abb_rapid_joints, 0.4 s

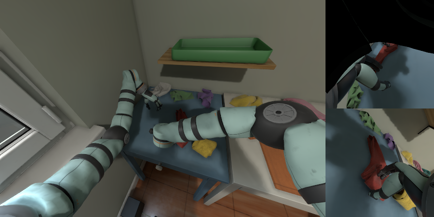R joints 114 10 -107 83 -142 97 -77, 517 74 757, 3 -2 -100, 89 -46 3, 44, tips 13 12 105, 18 69 105, 3 69 105. L joints 69 20 22 61 150 163 27, 624 238 843, 0 0 -100, 0 100 0, 40, tips 13 -13 104, 18 -65 105, 4 -66 105. Torso joints 146. Base. Head 17 29. Camera 217 28 1260, 68 26 -68, 29 -96 -8
T_ROB_R: MoveAbsJ [113.8,9.6,-106.6,83.0,-141.8,96.7,-77.0], vmax, fine, tool0;
T_ROB_R: g_MoveTo 44.2;
T_ROB_R: Set_thumb [13.0,12.2,104.6];
T_ROB_R: Set_index [17.9,68.6,105.3];
T_ROB_R: Set_middle [3.2,69.4,105.3];
T_ROB_L: MoveAbsJ [69.4,20.3,21.8,61.2,149.6,162.5,26.9], vmax, fine, tool0;
T_ROB_L: g_MoveTo 39.7;
T_ROB_L: Set_thumb [13.0,-13.1,104.4];
T_ROB_L: Set_index [17.5,-65.0,105.4];
T_ROB_L: Set_middle [3.5,-65.7,105.3];
Set_torso [145.8];
Set_base [0.0,0.0,0.0];
Set_head [17.2,28.6];

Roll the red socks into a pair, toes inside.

T_ROB_R: MoveAbsJ [112.8,11.4,-105.2,82.4,-139.8,94.8,-79.2], vmax, fine, tool0;
T_ROB_R: g_MoveTo 4.1;
T_ROB_R: Set_thumb [14.9,41.9,96.5];
T_ROB_R: Set_index [16.9,46.7,101.5];
T_ROB_R: Set_middle [3.2,56.3,102.8];
T_ROB_L: MoveAbsJ [69.5,20.3,21.8,61.1,149.6,162.6,26.9], vmax, fine, tool0;
T_ROB_L: g_MoveTo 39.6;
T_ROB_L: Set_thumb [13.2,-13.0,104.4];
T_ROB_L: Set_index [17.5,-64.3,105.4];
T_ROB_L: Set_middle [3.6,-65.7,105.3];
